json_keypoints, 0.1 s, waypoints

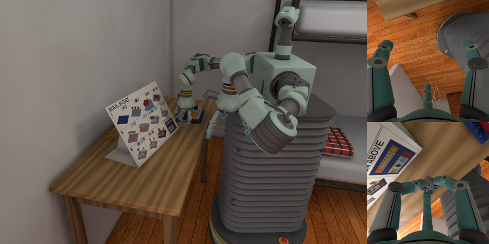R 429 -149 77, -1 0 -100, -99 15 1, 24, tips 0 -15 144, 20 10 146, -21 10 146. L 300 287 258, 0 0 -100, 0 -100 0, 142, tips 0 82 147, 71 -41 147, -71 -41 147. Base. Camera 493 1139 714, -4 -89 -44, -100 3 2
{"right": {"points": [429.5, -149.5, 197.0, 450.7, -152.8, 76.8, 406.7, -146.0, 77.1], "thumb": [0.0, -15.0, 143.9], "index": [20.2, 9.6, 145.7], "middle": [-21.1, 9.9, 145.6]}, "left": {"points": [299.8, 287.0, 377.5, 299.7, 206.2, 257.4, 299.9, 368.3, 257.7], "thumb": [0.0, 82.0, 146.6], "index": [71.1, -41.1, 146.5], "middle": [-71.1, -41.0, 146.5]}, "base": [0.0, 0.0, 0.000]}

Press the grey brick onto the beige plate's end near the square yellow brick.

{"right": {"points": [440.8, -241.7, 227.9, 455.7, -244.3, 108.0, 426.5, -239.6, 107.9], "thumb": [0.0, 0.1, 135.7], "index": [-8.8, -2.4, 128.6], "middle": [7.9, -2.1, 128.6]}, "left": {"points": [300.0, 287.1, 377.6, 299.8, 205.9, 257.7, 299.8, 368.0, 257.5]}}
